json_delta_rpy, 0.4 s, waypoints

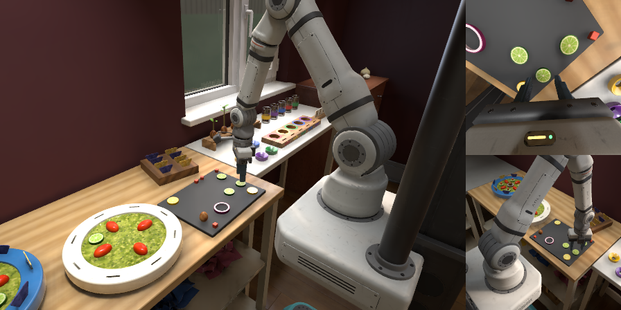R 456 -52 854, -1 0 -100, 77 -64 -1, 46. Base. Camera -101 689 1406, 56 -69 -45, -77 -64 3

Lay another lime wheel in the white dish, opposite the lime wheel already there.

{"arm": {"position": {"x": -0.5, "y": 0.1, "z": -28.1}, "rotation": {"roll": -0.2, "pitch": -0.1, "yaw": 0.0}}, "base": {"forward": 0.1, "left": 0.1, "turn_left": 0.0}}
